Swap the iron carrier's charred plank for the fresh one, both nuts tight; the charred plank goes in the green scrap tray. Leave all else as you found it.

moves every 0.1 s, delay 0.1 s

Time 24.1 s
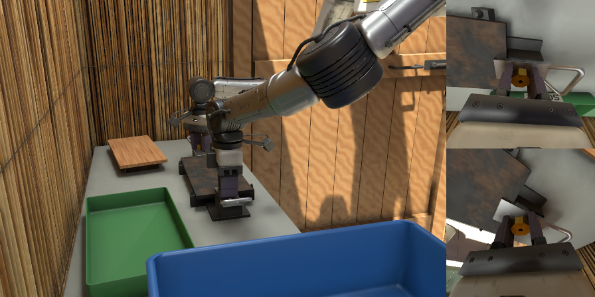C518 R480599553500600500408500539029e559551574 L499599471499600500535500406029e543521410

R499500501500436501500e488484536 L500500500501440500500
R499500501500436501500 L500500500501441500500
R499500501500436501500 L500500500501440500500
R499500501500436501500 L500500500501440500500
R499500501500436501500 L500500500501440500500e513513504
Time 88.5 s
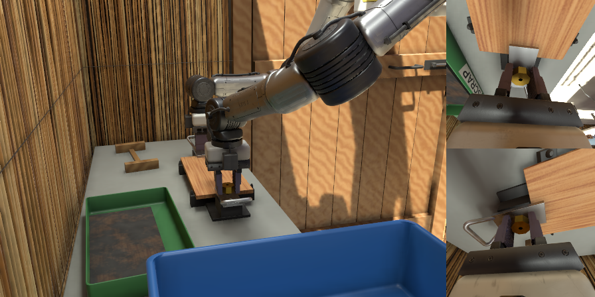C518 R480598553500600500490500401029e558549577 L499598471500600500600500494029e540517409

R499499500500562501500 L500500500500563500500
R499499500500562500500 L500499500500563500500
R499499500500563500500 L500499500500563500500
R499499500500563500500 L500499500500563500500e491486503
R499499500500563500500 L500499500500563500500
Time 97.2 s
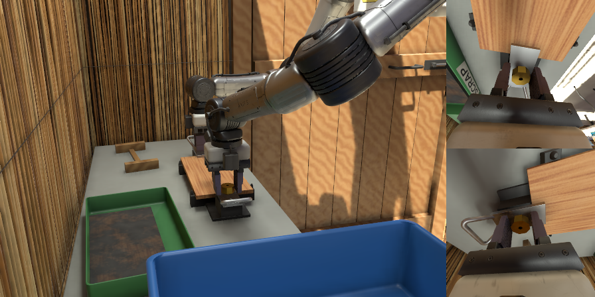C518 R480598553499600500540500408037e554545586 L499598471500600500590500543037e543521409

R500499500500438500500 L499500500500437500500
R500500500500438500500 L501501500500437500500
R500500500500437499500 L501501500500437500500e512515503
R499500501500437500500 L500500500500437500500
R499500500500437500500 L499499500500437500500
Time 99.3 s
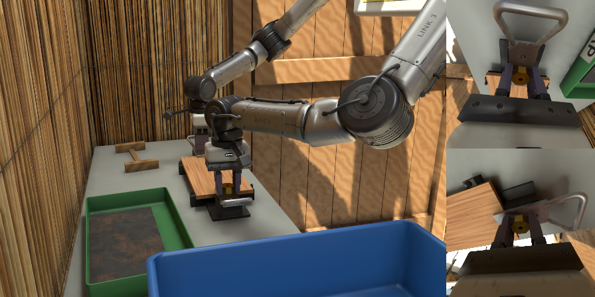C518 R480598553499600500509500600029e539525603 L499598471500600500400500505029e559539417

R499500500499563500500 L500500500500563500500
R499500500499563500500 L500500500500563500500
R500500500499563500500 L500500500500563500500e484483490
R499500500499563500500 L500500500500563500500
R499500500499563500500 L500500500500563500500
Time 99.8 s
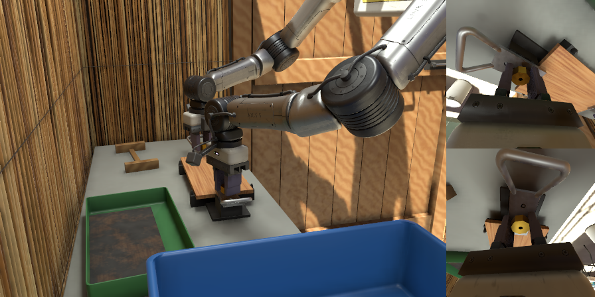C518 R480598553500600500594500535029e545533599 L499598471500600500462500592029e551531412

R499500500499563500500e515519484 L500500500500563500500
R499500500499563500500 L500500500500563500500
R499500500499563500500 L500500500500562500500e486483496
R499500500499563501500 L500500500500563500500
R499500500500563501500 L500500500500563500500
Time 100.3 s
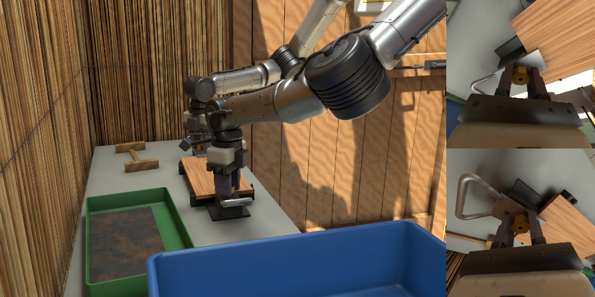C518 R480598553500600500572500430029e552542590 L499598471500600500567500575029e544523410

R499500500500563501500 L500500500500563500500
R499500500500563501500 L500500500500563500500e488484500
R499500500500562501500 L500500500500563500500
R499500500500563501500 L500500500500563500500
R499500500500563501500 L500500500500563500500
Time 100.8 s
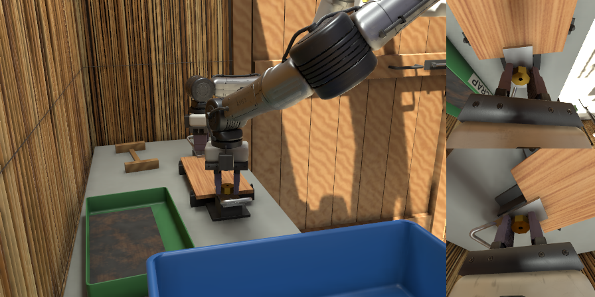C518 R480598553500600500468500405029e558550575 L499598471500600500596500472029e539515410

R499500500500563501500 L500500500500563500500e490485502
R499500500500563501500 L500500500500563500500
R499500500500563500500 L500500500500563500500
R499500500500563500500 L500500500500563500500
R499500500500562500500 L500500500500563500500e492487504
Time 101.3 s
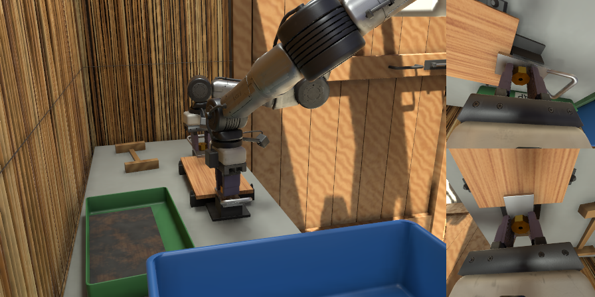C518 R480598553500600500401500488029e561555554 L499598471500600500517500401029e534509411

R499500500500560500500 L500500500500560500500
R499500500500544500500 L500500500500544500500
R500500500500525500510 L500500500500525500510
R500500500500510500508 L500500500500510500508
R500500500500502500500
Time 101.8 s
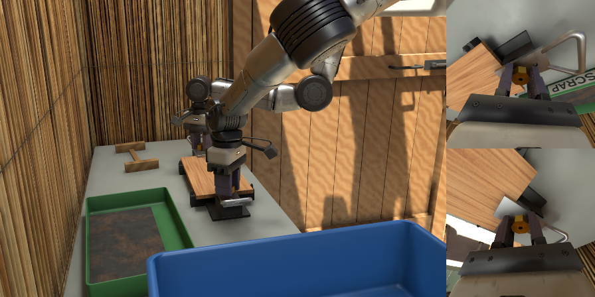C518 R480598553500600500414500552034e561555542 L499598471500600500452500412029e532505412

R499500500500497500500 L500500500500498500500
R499500500500491500500 L500500500500491500500
R499499500500471500500 L500500500500471500500
R500499500500450500500 L500500500500451500500e504507497
R501500501500439500500 L501500501500440500500
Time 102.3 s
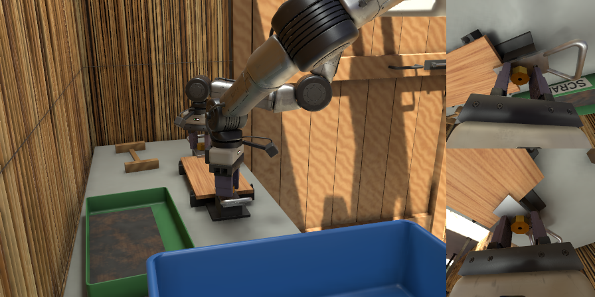C518 R480598553500600500401500516037e561555548 L499598471500600500488500401037e533507412

R500500500500437500500 L500500501500437500500
R500500500500437500500e499494543 L500500500500437500500
R500501500499437500500 L500500500500437500500
R500500501499438500500 L500500501500437500500e508511498
R500500500500438500500 L500501500500437500500
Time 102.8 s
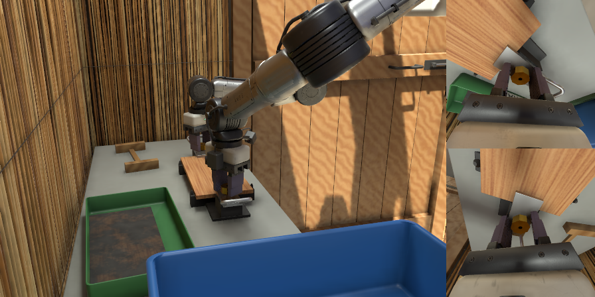C518 R480598553500600500443500418037e560552569 L499598471500600500584500446037e537514410

R500500499500437500500 L499500499500437500500
R500500500500437500500 L500500500500437500500e510513498
R500499501499437500500 L500500501500437500500
R499499500500438500500 L500500501500437500500
R500500500500438500500 L500500500500437500500
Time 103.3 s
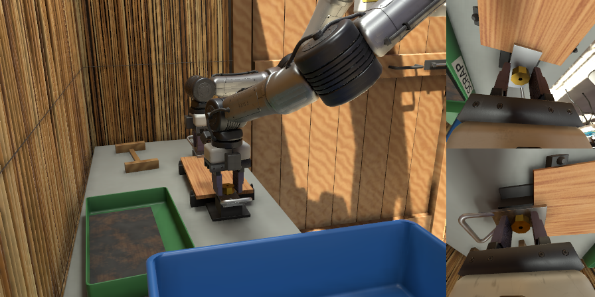C518 R480598553499600500550501413037e554544586 L499598471500600500585500553037e543521409

R500500499500437500500 L500500499500437500500e511514501
R500500500500437500500 L500500499500437500500
R499500500500437500500 L500500500500437500500
R500500501500438499500 L500501500500437500500e513515505
R500500501500437500500 L501501501500437500500
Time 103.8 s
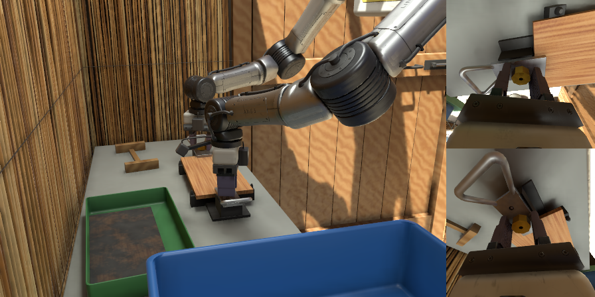C518 R480598553500600500600500507037e546535597 L499598471500600500489500599037e549529411

R500499500500437500500 L500500500500437500500
R500500500500437500500 L500500500500437500500e514515508
R500500500500437500500 L500500500500438500500
R500500500500437500500 L500500501500438500500
R500499500500437500500e490489506 L501500501500437500500e515516512
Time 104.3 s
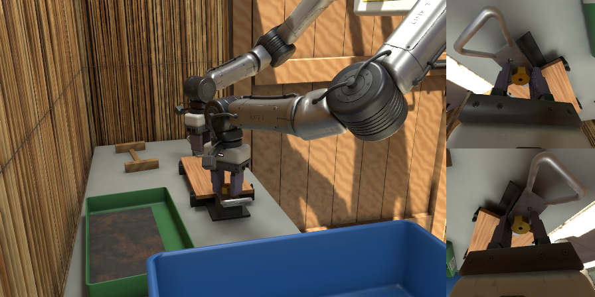C518 R480598553499600500537500593037e540526602 L499598471500600500406500533037e557537415

R500500500500441500463 L500500500500440500463
R500500499500459500500 L500500499500459500500
R500499500500480500500 L500500500500480500500
R500500500
R499500500500499500500
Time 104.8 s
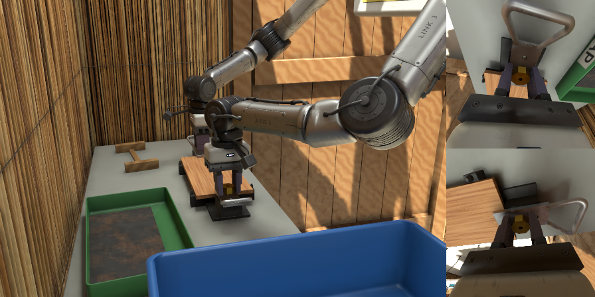C518 R480598553500600500476500597029e537523604 L499598471500600500404500472029e562541419

L500500500500500500500
hold
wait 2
R499500500500522500500 L500500501500522500500
R499500500500544500500 L500500501500544500500e487488489
R499500500500555500500 L500500500500555500500
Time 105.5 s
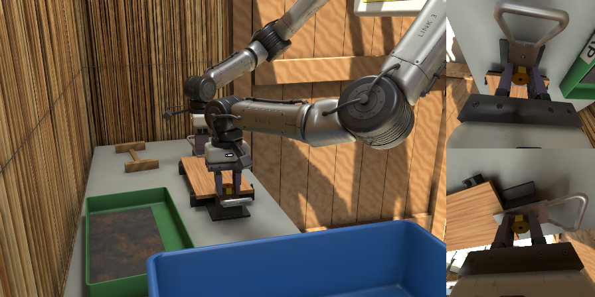C518 R480598553500600500505500600029e538525603 L499598471500600500400500502029e559539417

R499500500500556500500 L500500500500555500500
R499500500500557500500 L500500500500555500500
R499500500500557500500 L501500500500556500500e485485491
R499500500499556500500 L501500500500556500500
R499500500499556500500 L501500500500555500500
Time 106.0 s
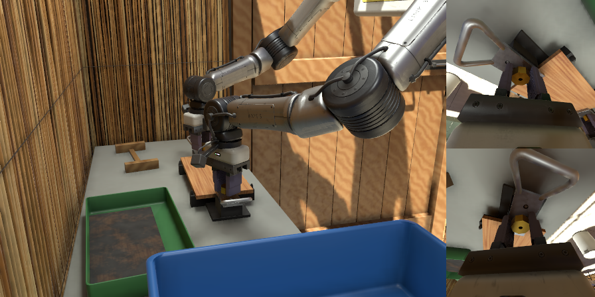C518 R480598553500600500586500551029e544531600 L499598471500600500447500585029e552532412

R499500500499556500500e513517488 L501500500500555500500
R499500500499557500500 L501500500500555500500e487485494
R499500500499557500500 L501500500500556500500
R499500500500556500500 L501500500500555500500
R499500500500556500500 L501500500501556500500
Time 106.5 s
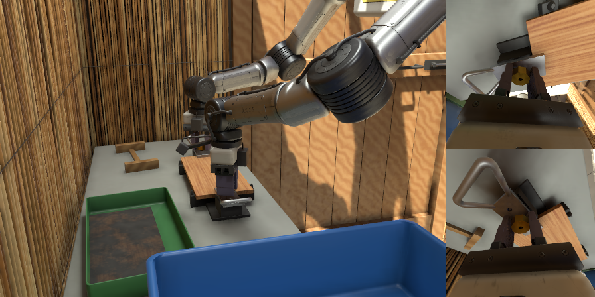C518 R480598553500600500590500456029e550539593 L499598471500600500541500591029e546525410

R499500500500557501500 L501500500501556500500e489485497
R499500500500557501500 L501500500500555500500
R499500500500557501500 L501500499500555500500
R499500500500556501500 L501500499500556500500
R499500500500556501500 L501500499500556500500e490486500
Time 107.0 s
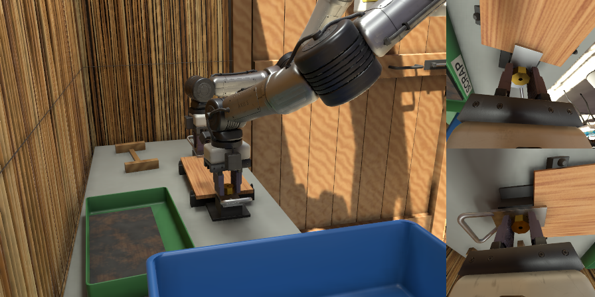C518 R480598553500600500513500401029e556547582 L499598471500600500599500515029e541518410

R499500500500557501500 L500500499500555500500
R500500500500554500500 L500500499500552500500
R500500500500538500500 L500500499500537500500
R500500500500521500500 L500500499500520500500
R500500500500510500500 L500500499500509500500
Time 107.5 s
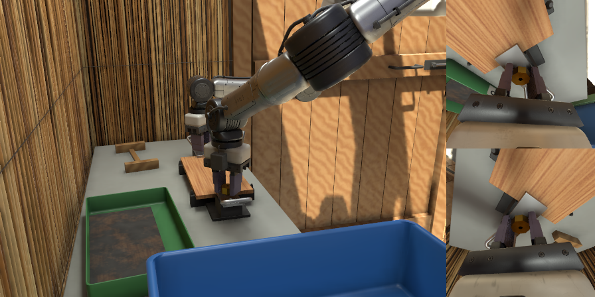C518 R480598553500600500445500417029e559551571 L499598471500600500585500448030e537513410

hold
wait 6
R501500499500502500513 L500500500500501500513
R501500499500501500500
hold
R501499500500500500531 L500499500500500500531
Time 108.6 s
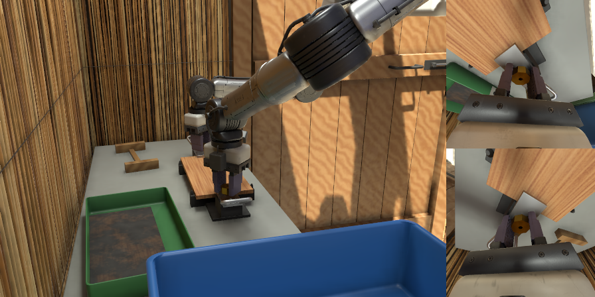C518 R480598553500600500442500418033e560552571 L499598471500600500584500446030e537513410

R500494500 L500494500
R500486501500500501524 L500486500500501500529
R501473501499501503500 L502473500499501503500
R505464502498502506500 L505463500498501507500e493478483
R511465505496501515500 L512464500496501515500
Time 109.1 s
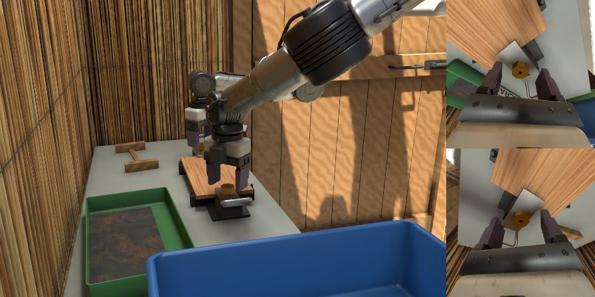C518 R480590553497600499442498419070e562552573 L500590471497600499583502445070e536508405

R517471507495500523500 L519471499495501522500
R522476510494500527500e560505511 L525477500494500526500
R522478510493500527500 L524478500494500527500
R519478510493500528500 L520478500494500528500
R519479510494500527500 L520479501494500526500
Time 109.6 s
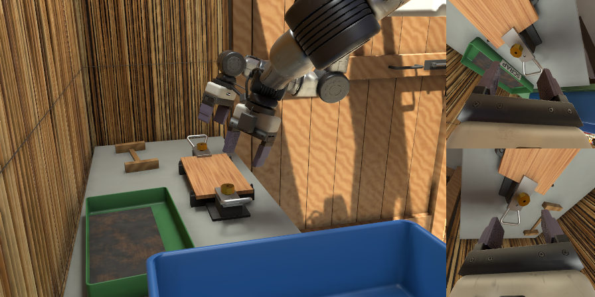C518 R489576557457590489449466421070e590553579 L509576471457590490576530443070e536505400

R516483507496500521500 L518484501495500520500
R510488505497500514500 L511488501497500514500
R503493502499500507500 L504494499498500507500
hold
hold
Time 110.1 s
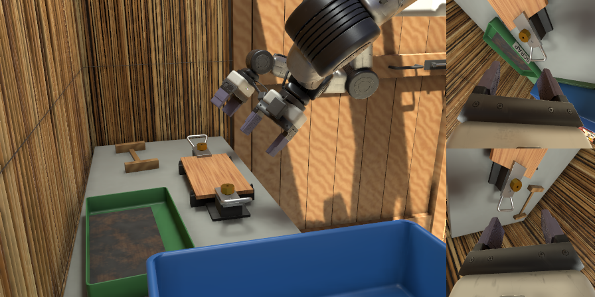C518 R495569560435574485460449424070e604551579 L516569471435574485566546440070e536507402

R500501500 L500500500500500500500
hold
hold
hold
hold
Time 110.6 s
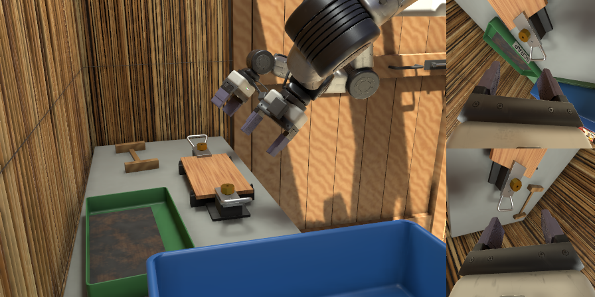C518 R495569560435574485460449424070e604551579 L516569471435574485566546440070e536507402

hold
hold
hold
hold
hold
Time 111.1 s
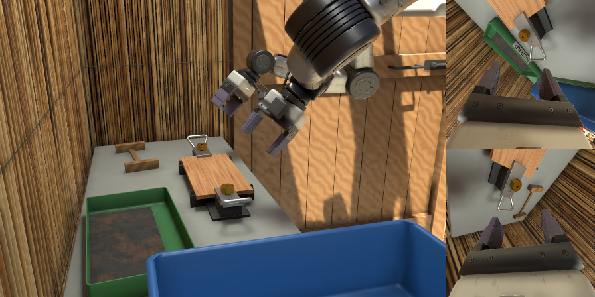C518 R495570560435575485460449424070e604551579 L516569471435574485566546440070e536507402

done
